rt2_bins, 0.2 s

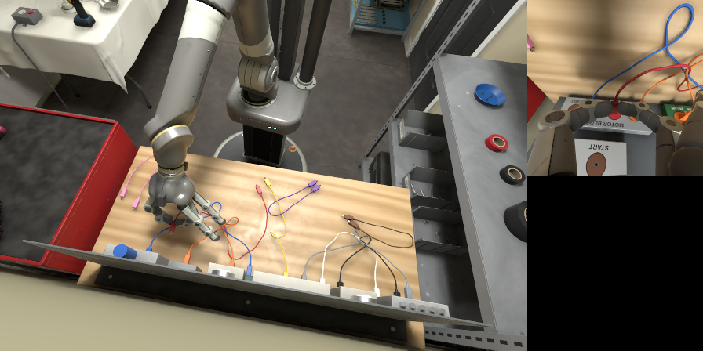R 620 -65 944, 47 1 -88, -12 99 -5, 6, tips 0 -16 157, 30 127 155, 0 13 160, -30 125 156. Base. Camera 759 216 1666, -45 -11 -89, -30 95 3

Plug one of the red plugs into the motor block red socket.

0 153 130 113 128 123 138 255 128 128 128 128 128 128 128 128 128 128 128 128 128 128 128
